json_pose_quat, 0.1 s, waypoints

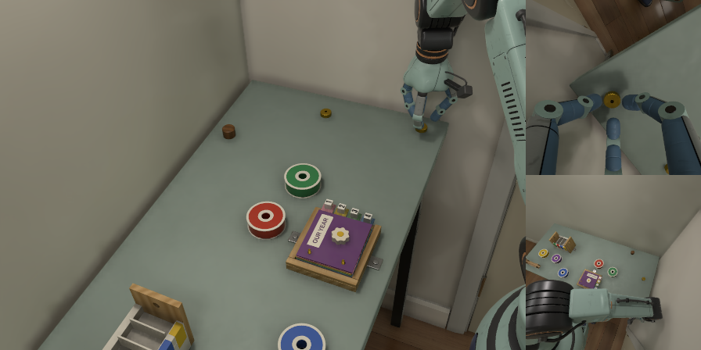R 61 -518 36, 0 0 -100, 99 12 0, 29, tips 0 -25 145, 18 10 145, -19 11 145. Base. Camera 283 425 816, 9 -71 -70, -100 -5 -8
{"arm": {"position": [0.061, -0.518, 0.036], "rotation": [0.002, -0.662, -0.750, -0.001], "gripper": 0.029, "thumb": [0.000, -0.025, 0.145], "index": [0.018, 0.010, 0.145], "middle": [-0.019, 0.011, 0.145]}, "base": [0.000, 0.000, 0.000]}

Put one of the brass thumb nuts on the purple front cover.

{"arm": {"position": [0.061, -0.516, 0.029], "rotation": [0.001, -0.664, -0.747, 0.000], "gripper": 0.019, "thumb": [0.000, -0.023, 0.145], "index": [0.016, 0.009, 0.144], "middle": [-0.016, 0.009, 0.144]}}
